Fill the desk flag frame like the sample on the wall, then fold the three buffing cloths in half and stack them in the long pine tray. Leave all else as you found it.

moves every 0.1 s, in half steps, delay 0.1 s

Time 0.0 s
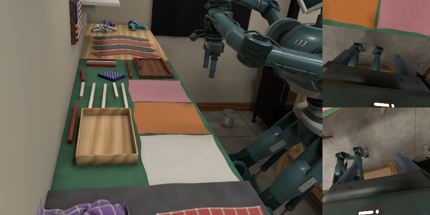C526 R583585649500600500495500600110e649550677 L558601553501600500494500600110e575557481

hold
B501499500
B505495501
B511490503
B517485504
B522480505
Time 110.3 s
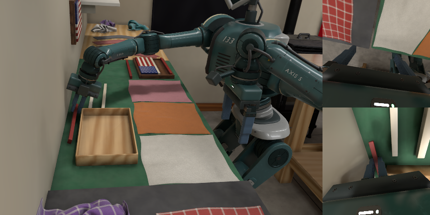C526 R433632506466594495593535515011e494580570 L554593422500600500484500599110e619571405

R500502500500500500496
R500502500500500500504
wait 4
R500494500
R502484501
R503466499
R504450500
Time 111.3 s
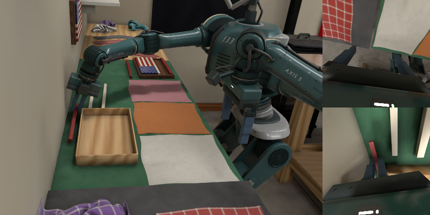C526 R433630506466594495593535515011e494579571 L554593422500600500484500599110e619572405

R507440504
R510438510
R517456528499500497500
R523474545500500496500
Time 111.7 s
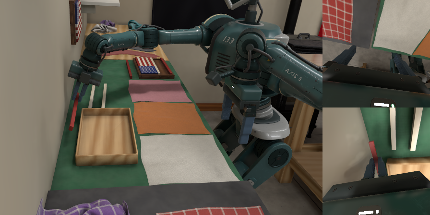C526 R434619507466594495592535515011e493573573 L554593422500600500484500599110e619571405

R527490559500500496500
R530496565501500494500
R531500568
R531500568501500494500
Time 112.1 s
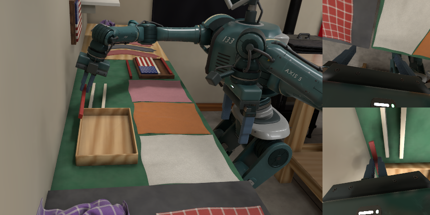C526 R440615518468595495593532515011e491573587 L554593422500600500484500599110e619571405

R531500568501500494500
R531500568501498494500
R531500568
R531500568501500494500
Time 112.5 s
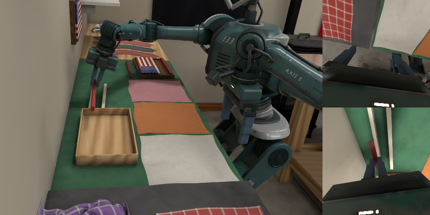C526 R446615533472596495594529516011e492574603 L554593422500600500484500599110e619571405

R529500567501500494500
R529500567501500494500
R531500568501498494500
R532498566
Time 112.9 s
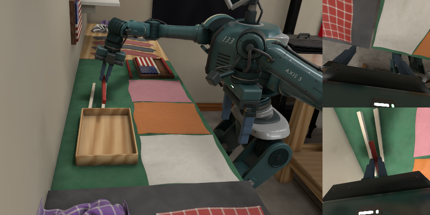C526 R453615547475597496595525517011e496575617 L554593422500600500484500599110e619571405

R531498568500500496500
R531500568501500494500
R531500568501500494500
R532500566501500494500
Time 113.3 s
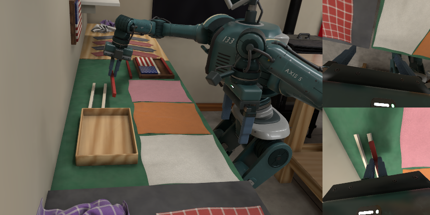C526 R460615561479598496596522517011e503575630 L554593422500600500484500599110e619571405

R531500568501500494500
R531500568
R529500567500498496500
R531500568501498494500
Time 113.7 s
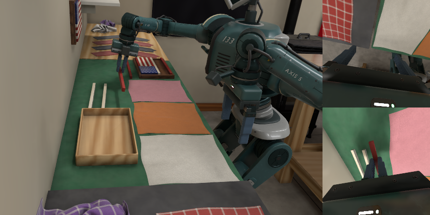C526 R466615576482598496597518518011e512575642 L554593422500600500484500599110e619571405

R531500568
R529500567500500496500
R529502567500500496500
R529504567
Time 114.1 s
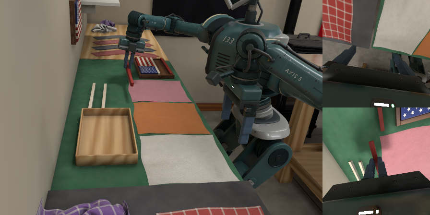C526 R473615590485599497597515519011e523574652 L554593422500600500484500599110e619571405

R528504568502500497500
R530502569502500497500
R530502569500500496500
R529502567500500496500
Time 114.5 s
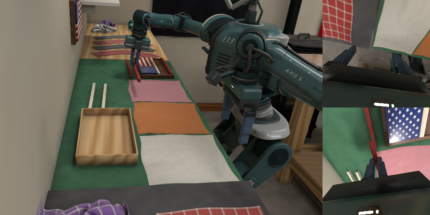C526 R479616604488599497597513519011e536572660 L554593422500600500484500599110e619571405

R529502567500500496500
R529504567502500497500
R530504569502502497500
R530502569500500496500
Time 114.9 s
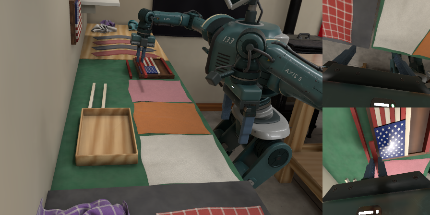C526 R485616619490600498598510519011e550569664 L554593422500600500484500599110e619571405

R529502567500500496500
R529502567500500496500
R531504568502500497500
R531504568502500497500e549494502
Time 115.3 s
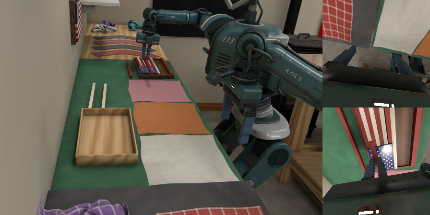C526 R491617633493600498598507519011e562566666 L554593422500600500484500599110e619571405

R529502567502500497500
R528502568500500496500
R530502569
R531502568500500496500
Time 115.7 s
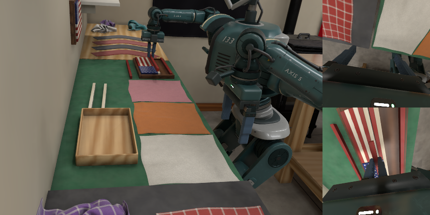C526 R497617648496600499598504519011e572564667 L554593422500600500484500599110e619571405

R529502567
R528506564502502497500
R522512551
R514520536501500498500
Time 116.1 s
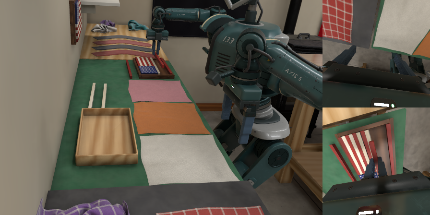C526 R503618662499600499598502519011e579562666 L554593422500600500484500599110e619571405

R506522517
R503518506
R500510500
hold
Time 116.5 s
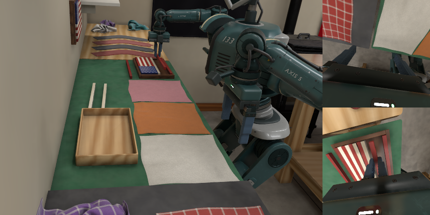C526 R505622667499600500598501519011e581561665 L554593422500600500484500599110e619571405

hold
hold
R500502500
R499504502
R498508503503500499500
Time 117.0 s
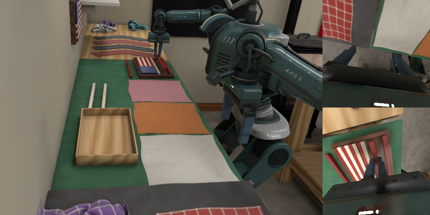C526 R505623667499600500598501519011e580561665 L554593422500600500484500599110e619571405

R496510503
R496512503503498499500
R499510502
R500510500
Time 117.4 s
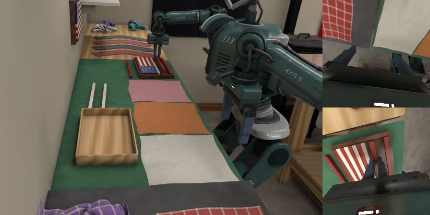C526 R505625668500600502598500519011e579561666 L554593422500600500484500599110e619571405

R500506500
R500504500
hold
hold
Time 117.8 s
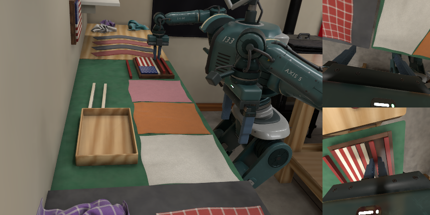C526 R505626667500600502598500520011e579561666 L554593422500600500484500599110e619571405

hold
R500502500
R500504500e497508501
R498506499500502500500
R498508499
R500508500
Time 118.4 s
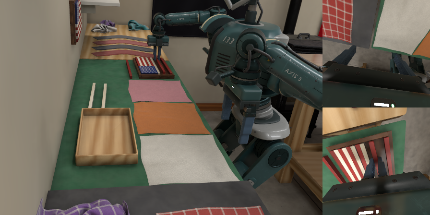C526 R505627667500600502598500519011e579562666 L554593422500600500484500599110e619572405

R500508500
R500506500
hold
hold
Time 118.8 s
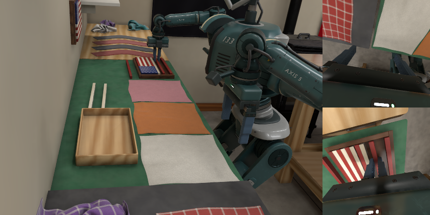C526 R505629667500600502598500519011e579562666 L554593422500600500484500599110e619572405

R500500500
hold
hold
R500500500500500500510
R500500500500500500505
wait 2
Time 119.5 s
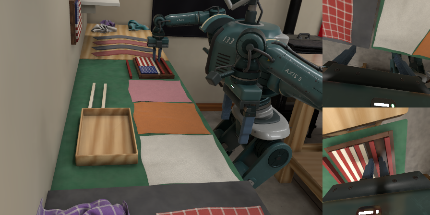C526 R505629667500600502598500519019e579562666 L554593422500600500484500599110e619572405

hold
hold
R500492500
R502480501
R501460498
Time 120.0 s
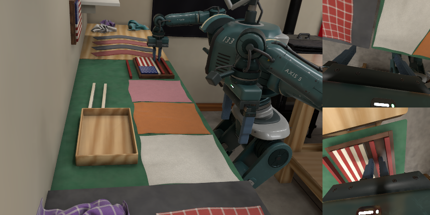C526 R505628667500600502598500519016e579562666 L554593422500600500484500599110e619572405

R498446495
R490450476
R482464458
R473482437
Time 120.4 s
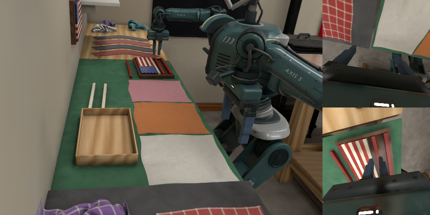C526 R503618664500600502598500519016e579562666 L554593422500600500484500599110e619572405

R469496425500502500503
R465502419
R465502419
R465502419
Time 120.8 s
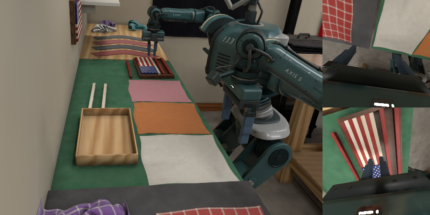C526 R497617648500600502598500518019e571563666 L554593422500600500484500599110e619572405

R465502419498502499500
R465502419
R465502419
R465502419
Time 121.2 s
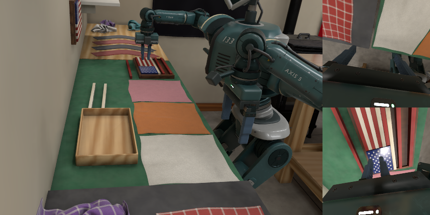C526 R490617631500600501599500517019e557567666 L554593422500600500484500599110e619572405

R465502419500502500503
R465502419
R466500417e423514470
R465500419499502502500e426510465
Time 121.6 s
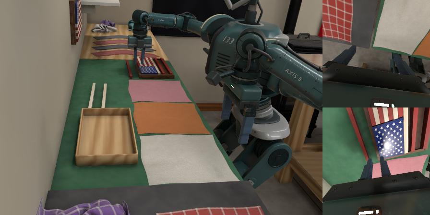C526 R482618614500600501599499516022e541572662 L554593422500600500484500599110e619572405

R465500419e429510463
R467502420
R467502420
R466502417
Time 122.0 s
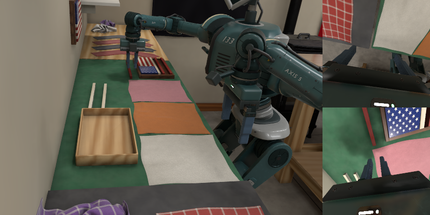C526 R475618596500600501599500515022e525575653 L554593422500600500484500599110e619572405

R466502417500502500503
R465500419
R467502420
R468502418497502501500
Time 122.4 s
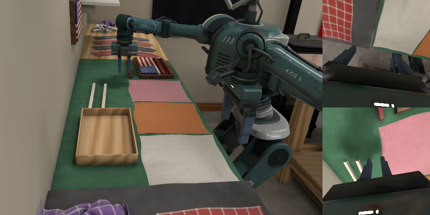C526 R468618579500600501599500514025e511577641 L554593422500600500484500599110e619572405

R468502418
R465500419
R465500419
R468502418500502500503
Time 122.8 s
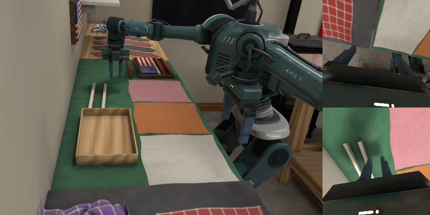C526 R461618562500600500599500513025e501578626 L554593422500600500484500599110e619572405

R469504421
R471514429
R477528443
R487546470
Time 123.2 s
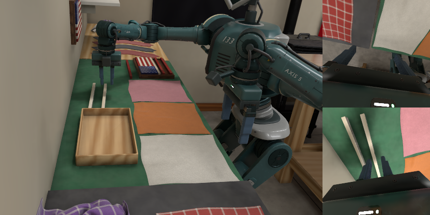C526 R455620546500600501599500512028e494577609 L554593422500600500484500599110e619572405

R494554490
R498546499
R500530500
R500514500
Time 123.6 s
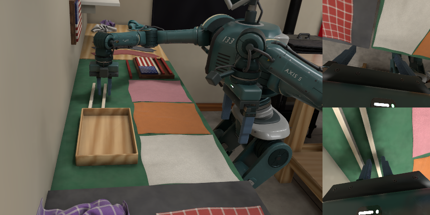C526 R453630543500600500599500512028e494582606 L554593422500600500484500599110e619572405

hold
R500500500
hold
R500500500500502500496
hold
R498502499500500500500
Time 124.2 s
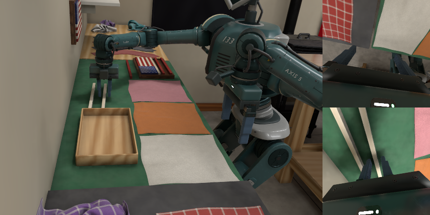C526 R454631543500600500599500512027e494582606 L554593422500600500484500599110e619572405

R498502499500500500495
hold
R500500500500500500495
hold
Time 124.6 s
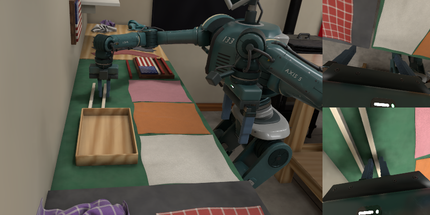C526 R453632543500600500599500512019e494583606 L554593422500600500484500599110e619572405

R500500500500500500496
hold
R500500500500500500497
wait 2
R500500500500500500497
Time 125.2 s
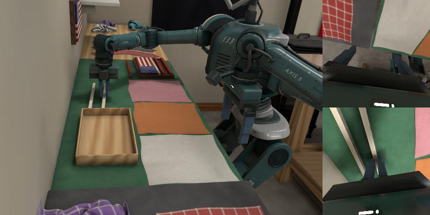C526 R453632543500600500599500512011e494583606 L554593422500600500484500599110e619572405

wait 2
R500492500
R500482500
R500464500
R503454502
R508450511
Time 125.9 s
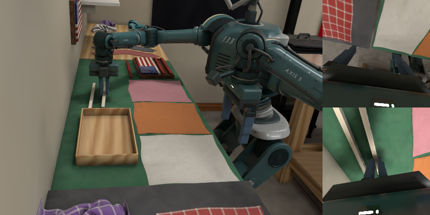C526 R453628543500600500599500512011e494581605 L554593422500600500484500599110e619572405

R512456523500498500500
R521474540
R529490555
R534500562
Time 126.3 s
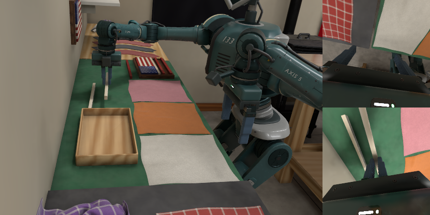C526 R456619548500600500599500513011e494577611 L554593422500600500484500599110e619572405

R534500562500498500500
R534500562
R535500565
R535500565
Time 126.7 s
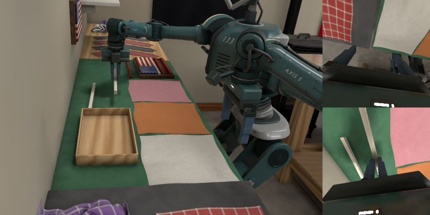C526 R463619561499600500599501513011e500578625 L554593422500600500484500599110e619572405

R536500563
R536500562501498498500
R536500563
R534500562500498500500
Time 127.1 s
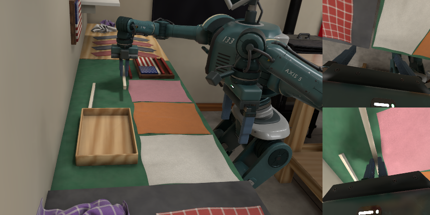C526 R471619574500600500599500514011e509578638 L554593422500600500484500599110e619572405

R534500562
R536500563
R536500563
R536500563501498498500
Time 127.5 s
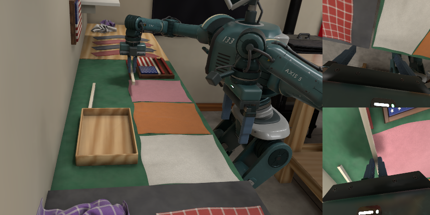C526 R478619588499600500599501515011e520577649 L554593422500600500484500599110e619572405

R536500563
R534500562500498500500
R534500562
R536500563
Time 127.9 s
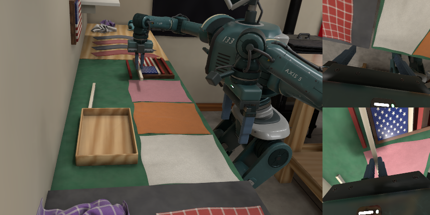C526 R486619601500600500599500516011e533574658 L554593422500600500484500599110e619572405

R536500563
R536500563501498498500
R536500563
R536500563
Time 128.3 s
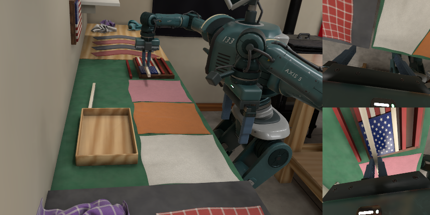C526 R493619615500600500599500517011e549570664 L554593422500600500484500599110e619572405

R536500563500498500500
R536500563e572482506
R536500563
R536498563
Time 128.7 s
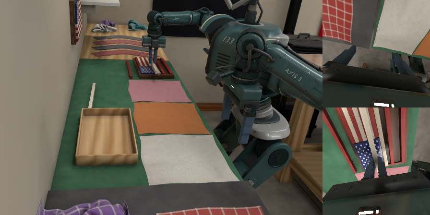C526 R501619628500600500598500518011e565565667 L554593422500600500484500599110e619572405

R536500563
R536500563500498500500
R535502561
R528510548
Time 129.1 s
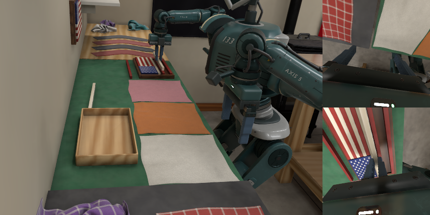C526 R508619642500600500598500519011e579561666 L554593422500600500484500599110e619572405

R516518532
R507520516
R503518506
hold
